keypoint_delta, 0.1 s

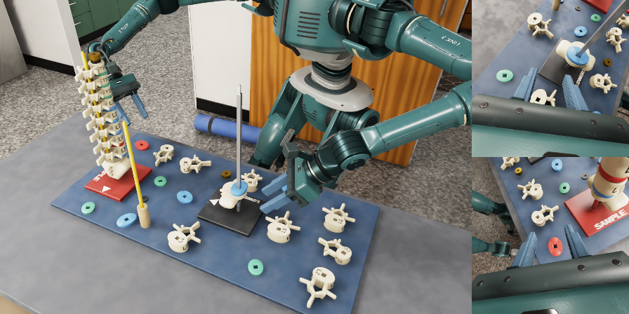R -289 585 937, 51 69 -51, -70 0 -71, 48. L 69 582 600, -70 70 9, 12 -1 99, 45. Base. Camera 701, 0 61 79, 100 0 0

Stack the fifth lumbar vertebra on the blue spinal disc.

R500500500 L508520473511501517496499520 B500500500
